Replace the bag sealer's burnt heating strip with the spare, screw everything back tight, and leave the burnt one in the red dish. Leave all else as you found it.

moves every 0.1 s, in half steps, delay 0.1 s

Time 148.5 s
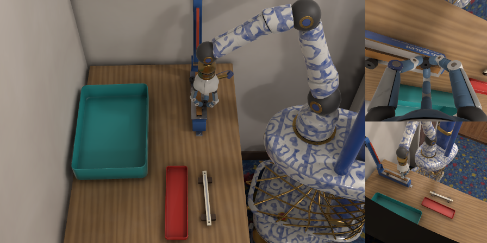C553 R513840527500600500491500400017t500484646i513508646m484511646e585740529

R495500502501382502500
R496500502501382502500
R496500500501382502500
R497498499501382502500
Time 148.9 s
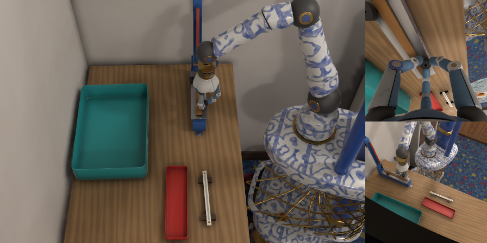C553 R513840527500600500560500420017t500484646i512508646m483510646e586742533

R497500499500382500500t500512494i486491491m515488491e500516544
R498500496500390500500e499530569
R498500496500430500500m517489491
R501498497501472502500
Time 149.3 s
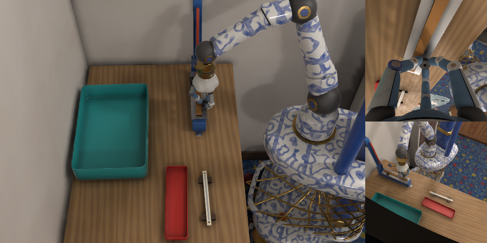C553 R513840527501600500600499492017t500483646i511508645m482509646e585745543

R500498496
hold
R500500500500500500500
hold
